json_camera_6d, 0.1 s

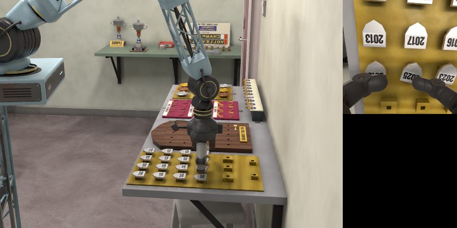R 102 172 1463, 1 94 34, 12 -34 93, 38, tips 0 -32 158, 30 125 157, 0 30 160, -30 125 157. Base. Camera 651, 0 -95 -30
{"arm": {"position": [0.102, 0.172, 1.463], "rotation": [-0.993, -0.035, 0.115, 0.120, -0.341, 0.932], "gripper": 0.038, "thumb": [0.000, -0.032, 0.158], "index": [0.030, 0.125, 0.157], "middle": [0.000, 0.030, 0.160], "ring": [-0.030, 0.125, 0.157]}, "base": [0.000, 0.000, 0.000]}

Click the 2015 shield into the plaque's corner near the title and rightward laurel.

{"arm": {"position": [0.100, 0.188, 1.436], "rotation": [-0.993, -0.035, 0.117, 0.122, -0.339, 0.933], "gripper": 0.038, "thumb": [0.000, -0.032, 0.158], "index": [0.030, 0.125, 0.157], "middle": [0.000, 0.030, 0.161], "ring": [-0.030, 0.125, 0.157]}, "base": [0.000, 0.000, 0.000]}
